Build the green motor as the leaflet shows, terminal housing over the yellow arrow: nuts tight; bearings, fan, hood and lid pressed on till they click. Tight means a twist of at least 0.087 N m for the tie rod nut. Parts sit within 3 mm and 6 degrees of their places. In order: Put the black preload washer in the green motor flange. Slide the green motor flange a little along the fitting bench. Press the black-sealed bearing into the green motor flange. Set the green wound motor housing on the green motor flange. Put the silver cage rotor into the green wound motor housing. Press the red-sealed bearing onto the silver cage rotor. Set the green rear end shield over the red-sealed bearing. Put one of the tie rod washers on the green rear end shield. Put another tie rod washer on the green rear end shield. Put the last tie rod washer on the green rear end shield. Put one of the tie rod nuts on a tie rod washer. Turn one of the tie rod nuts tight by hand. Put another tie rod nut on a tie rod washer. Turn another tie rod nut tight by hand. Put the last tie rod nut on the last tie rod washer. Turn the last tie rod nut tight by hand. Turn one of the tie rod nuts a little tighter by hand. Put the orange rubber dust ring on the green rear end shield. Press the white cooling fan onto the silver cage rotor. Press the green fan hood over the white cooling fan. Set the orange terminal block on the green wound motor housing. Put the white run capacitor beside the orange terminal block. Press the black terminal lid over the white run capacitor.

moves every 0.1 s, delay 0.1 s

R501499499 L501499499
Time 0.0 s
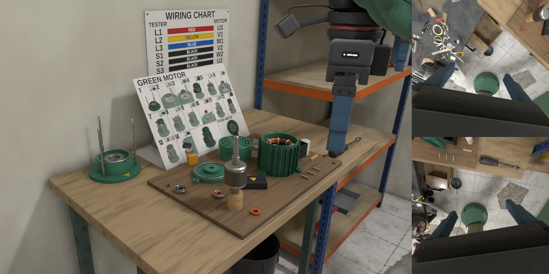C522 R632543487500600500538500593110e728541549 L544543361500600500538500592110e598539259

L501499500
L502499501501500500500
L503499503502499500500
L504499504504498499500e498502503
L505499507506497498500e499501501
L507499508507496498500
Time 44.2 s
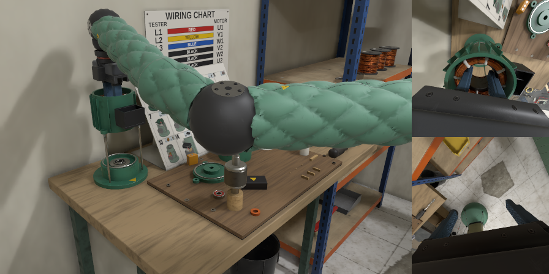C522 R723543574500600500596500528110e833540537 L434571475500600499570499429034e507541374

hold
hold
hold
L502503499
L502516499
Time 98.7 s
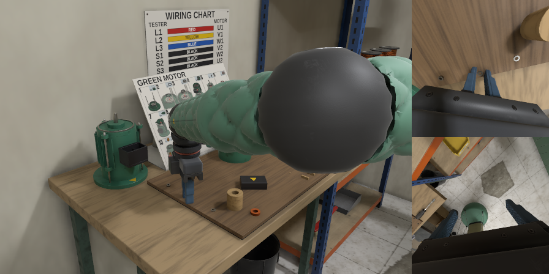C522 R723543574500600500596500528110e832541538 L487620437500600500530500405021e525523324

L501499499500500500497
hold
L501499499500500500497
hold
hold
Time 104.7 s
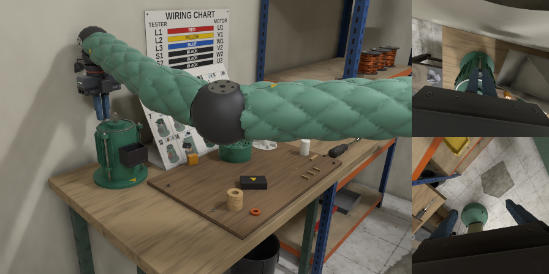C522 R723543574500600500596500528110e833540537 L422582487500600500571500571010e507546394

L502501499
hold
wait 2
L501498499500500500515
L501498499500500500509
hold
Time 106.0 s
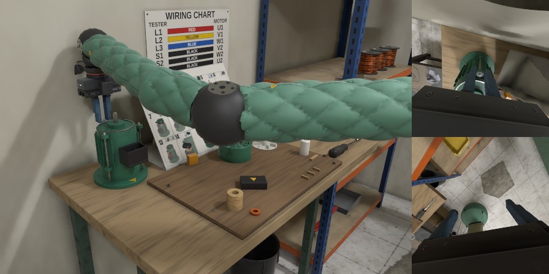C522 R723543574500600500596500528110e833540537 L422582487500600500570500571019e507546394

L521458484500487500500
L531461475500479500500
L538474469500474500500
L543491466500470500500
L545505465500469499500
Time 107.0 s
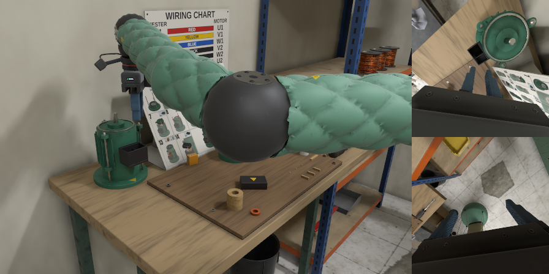C522 R723543574500600500596500528110e832541537 L455575462499600500499500600023e513533350

L542529468500472499500e515484465
L541529467500472499500e516485466
L541529468501472499500e516486469
L541529468501472499500e516487472
L541528468500472499500e517486472
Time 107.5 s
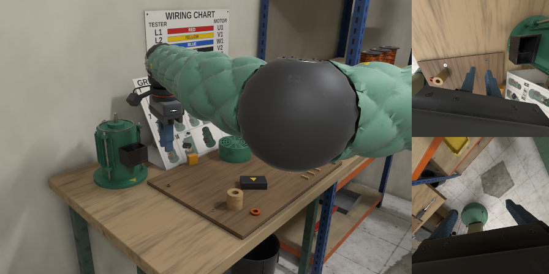C522 R723543574500600500596500528110e832541538 L475590446499600500452500588023e522525329

L541528468500472499500e517487474
L540527469500472500500
L539527470500473500500
L537527471500475499500
L526524480500483499500
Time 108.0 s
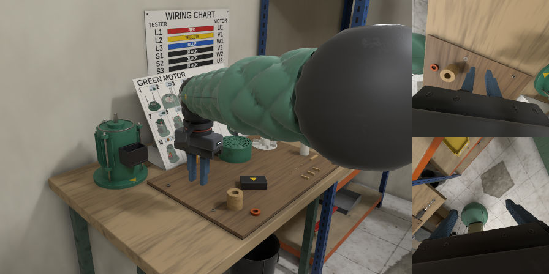C522 R723543574500600500596500528110e832541538 L495605431499600499416500554023e532517314

L516521488500490500500
L506512495500496500500e498503501
L503504498
hold
L502497499500500500500
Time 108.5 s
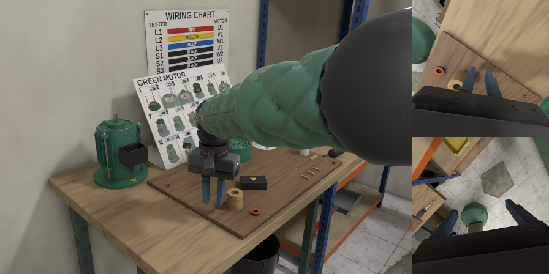C522 R723543574500600500596500528110e832541538 L502614425500600500408500538023e535515311

L501498499
L501505499
L500511499
L500514499
L501512500
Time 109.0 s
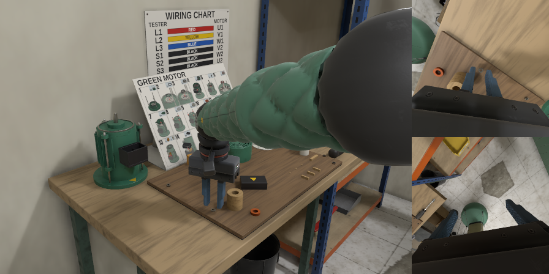C522 R723543574500600500596500528110e832541538 L503617425500600499408500538023e534515312

L502506500
hold
L501499499
L501499499500500500497
L501499499500500500496
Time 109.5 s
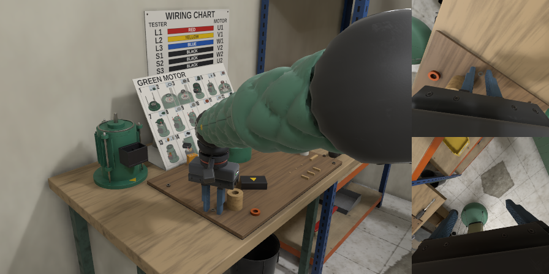C522 R723543574500600500596500528110e832541538 L503620425500600500408500538023e533515313

L501499499500500500509
L501499500500500500497
hold
L501499499500500500497
L501499499500500500497
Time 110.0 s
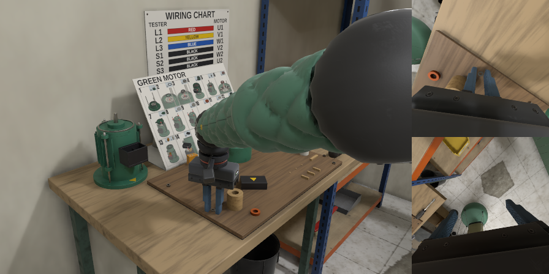C522 R723543574500600500596500528110e832541538 L503620425500600500408500538016e533515313

hold
L500499500500500500497
L501499500500500500497
hold
L501499499500500500497
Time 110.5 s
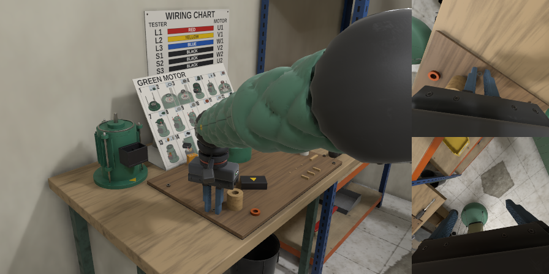C522 R723543574500600500596500528110e832541538 L502620425500600500408500538016e533515313

L501499499500500500497
hold
hold
L501499500500500500497
L501499500500500501497
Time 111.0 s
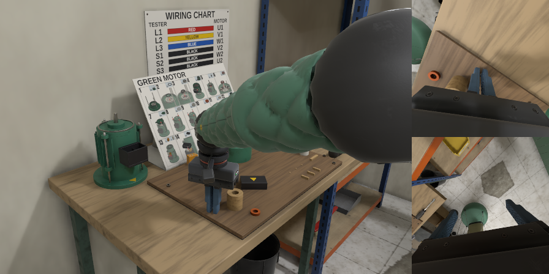C522 R723543574500600500596500528110e832541538 L502620425500600500408501538006e533515313

hold
L501499499500500500497
hold
L501499499500500500497
L501499500
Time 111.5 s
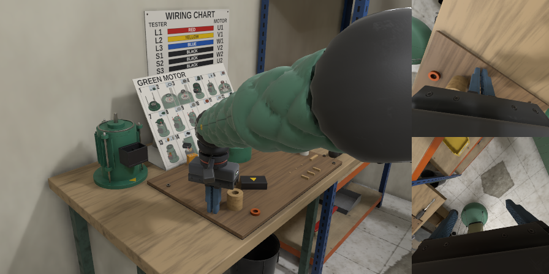C522 R723543574500600500596500528110e832541538 L502620425500600500408500538004e533515313

hold
hold
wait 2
L501499500501500500522
hold
hold
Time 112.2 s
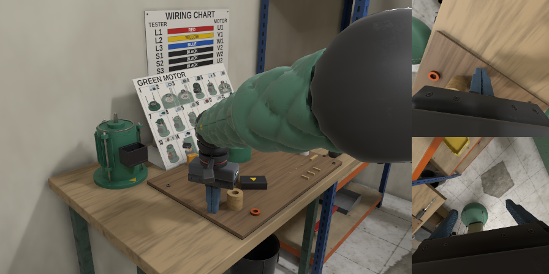C522 R723543574500600500596500528110e832541538 L502620425500600500408500538005e533515313

hold
L501499499
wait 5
L500495500
L498492501
L496492501
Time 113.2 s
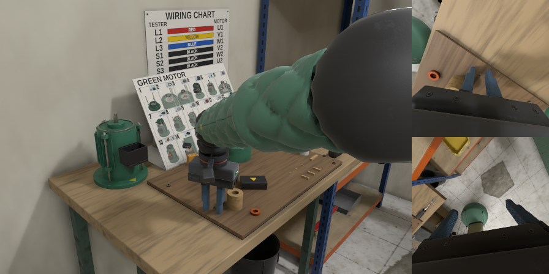C522 R723543574500600500596500528110e832541538 L502619425500600500408500538023e534515312

L495494501
L495497502
L496498502
L498497501e496506504
L501495499
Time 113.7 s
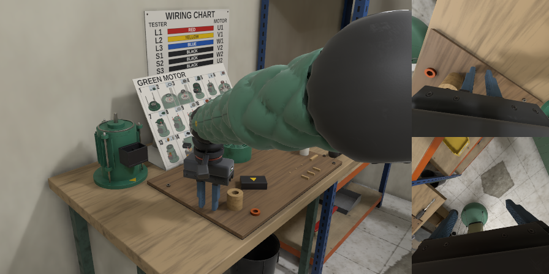C522 R723543574500600500596500528110e832541538 L499618426500600500408500538023e533515313

L504492498
L505491498
L504493498
hold
hold
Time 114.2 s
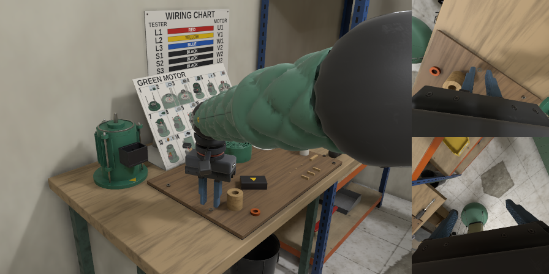C522 R723543574500600500596500528110e832541538 L501615425500600500408500538023e534515312

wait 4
L501499500
hold
hold
hold
L502502499
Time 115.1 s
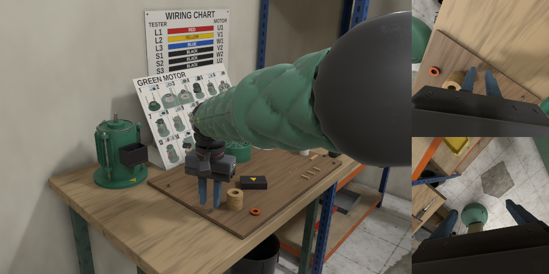C522 R723543574500600500596500528110e832541538 L500616426500600500408500538023e534515312

L503507499
L502510499
L501509499
L501505499
hold
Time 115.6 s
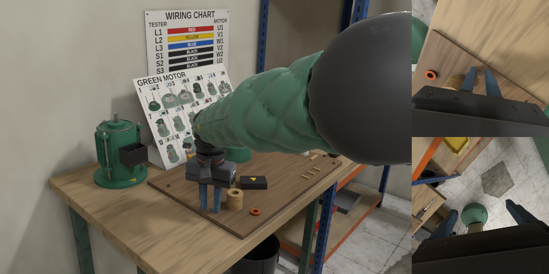C522 R723543574500600500596500528110e832541538 L501620425500600500408500538023e533516313

hold
L501499499500500500497
hold
hold
L502499500500500500497
hold
